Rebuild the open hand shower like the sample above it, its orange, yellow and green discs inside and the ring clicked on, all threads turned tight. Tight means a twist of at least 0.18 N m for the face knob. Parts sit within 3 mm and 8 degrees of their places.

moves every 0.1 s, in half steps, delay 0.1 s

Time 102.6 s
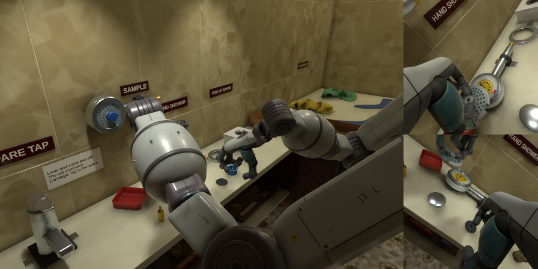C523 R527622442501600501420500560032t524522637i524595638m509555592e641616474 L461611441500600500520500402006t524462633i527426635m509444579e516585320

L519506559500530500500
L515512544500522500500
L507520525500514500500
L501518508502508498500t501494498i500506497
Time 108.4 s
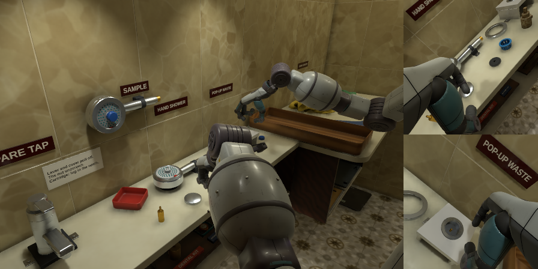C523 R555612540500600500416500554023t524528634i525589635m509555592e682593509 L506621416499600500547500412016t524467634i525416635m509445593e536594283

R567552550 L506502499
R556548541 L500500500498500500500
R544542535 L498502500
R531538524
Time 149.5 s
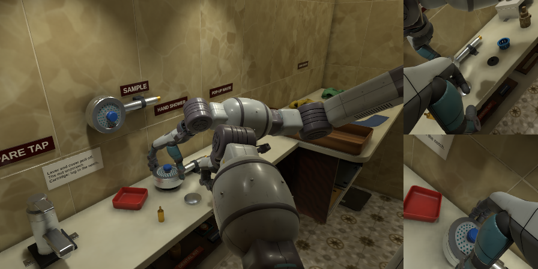C523 R467623453499600501415498553104t521494653i534618655m509619654e598587476 L507621415500600499548500412016t524467634i526416635m509445593e537595283

Rt500497500i500504500m500504500
Rt500495500i499506500m500507500
Ri500505500m500505500
Rt500499500i500502500m500502500
R500494500
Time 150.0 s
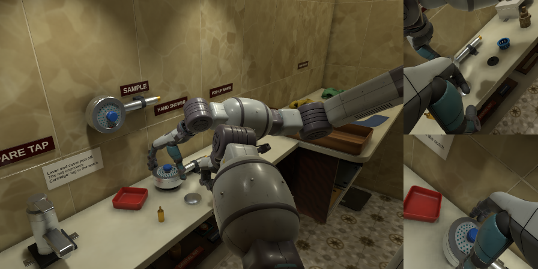C523 R467622453498600501415498553115t521490653i534625654m509626654e598587476 L507621415500600499548500412016t524467634i526416635m509445593e537595283

R500480502
R500464502
R504452498
R513446493
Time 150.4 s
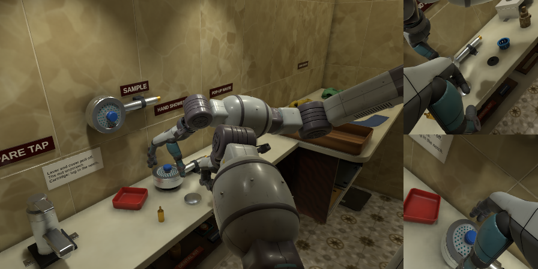C523 R467619454498600501415498553115t521490653i534625654m509626654e598586477 L507621415500600499548500412016t524467634i526416635m509445593e537595283

R528450485
R539458480e510498517
R539468476
R533476480
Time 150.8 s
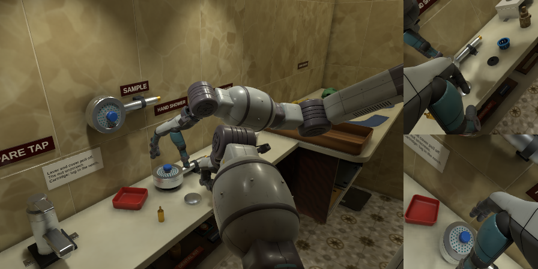C523 R471609451498600501415498553115t521490653i534625654m509626654e599585479 L507622415500600499548500412016t524467634i525416635m509445593e537595283

R524484483
R517490488
R509496493
hold
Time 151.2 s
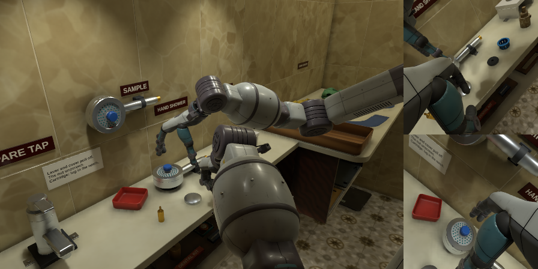C523 R477605447498600501415498553115t521490653i534625654m509626654e600585480 L507621415500600499548500412016t524467634i525416635m509445593e537595283

hold
hold
hold
hold
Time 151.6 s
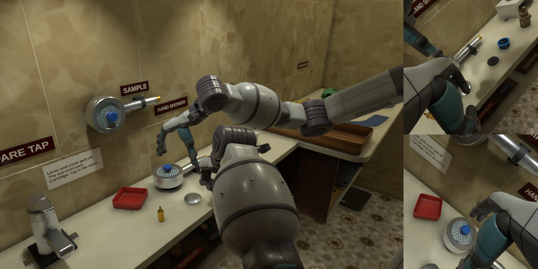C523 R477605447498600501415498553115t521490653i534625654m509626654e600585480 L507621415500600499548500412016t524467634i525416635m509445593e537595283

hold
hold
hold
hold
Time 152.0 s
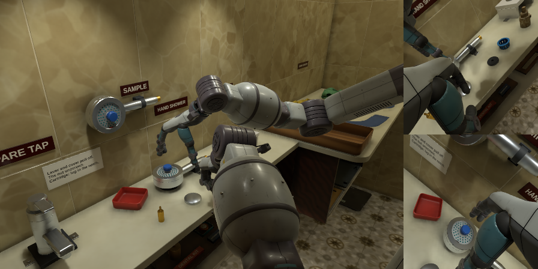C523 R477605447498600501415498553115t521490653i534625654m509626654e600585480 L507621415500600499548500412016t524467634i525416635m509445593e537595283

hold
hold
hold
hold
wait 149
done
